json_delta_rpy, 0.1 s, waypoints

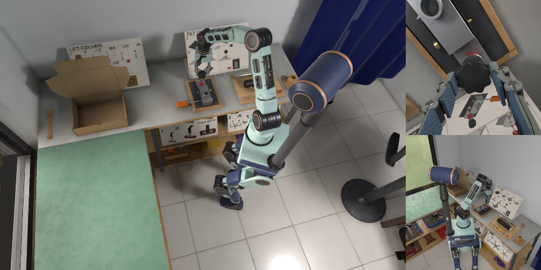R 444 -341 138, 1 -1 -100, 98 21 1, 50. Base. Camera 188 743 1392, 9 -47 -88, -96 -29 6

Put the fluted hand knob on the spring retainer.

{"arm": {"position": {"x": 0.1, "y": 1.1, "z": -3.0}, "rotation": {"roll": -0.1, "pitch": 0.1, "yaw": -0.4}, "grip": 0.28}, "base": {"forward": 0.6, "left": 0.0, "turn_left": 0.0}}
